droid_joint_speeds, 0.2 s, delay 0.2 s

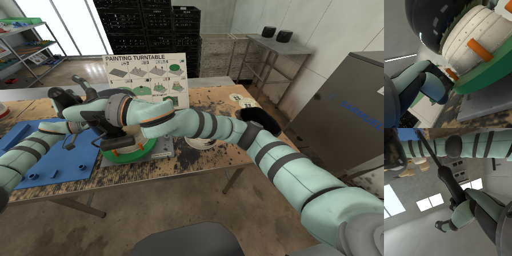R joints 73 19 -50 114 22 -30 -50, 422 194 1222, 73 57 38, -56 81 -14, 9, tips 13 12 105, 16 35 55, 5 33 55. L joints 56 50 -45 44 -47 82 56, 616 259 919, 24 -67 -71, -24 66 -71, 0, tips 18 -37 67, 15 -40 104, 5 -36 62. Torso joints 239. Base. Head -11 40. Camera 142 -15 1363, 66 -15 -74, -19 -98 3

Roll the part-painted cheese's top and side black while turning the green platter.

[-0.30, -0.17, -0.03, 0.33, -0.12, -0.31, -0.07, 0.85, 0.000, 0.000, 0.000, 0.000, 0.000, 0.000, 0.000, 0.000, 0.000, 0.00, 0.02, 0.01, 0.04, 0.01, -0.02, 0.03, 1.00, 0.000, 0.000, 0.000, 0.000, 0.000, 0.000, 0.000, 0.000, 0.000, -0.005, 0.000, 0.000, 0.00, 0.00, 0.00]
